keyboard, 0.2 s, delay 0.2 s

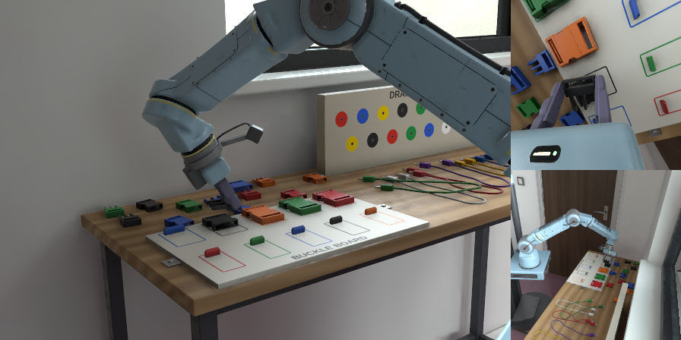R -47 301 1011, 46 87 17, 33 0 -94, 46. Base. Camera 1160, -1 24 97, 100 3 0

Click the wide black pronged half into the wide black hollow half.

> a2 f4 s16 e20 x10
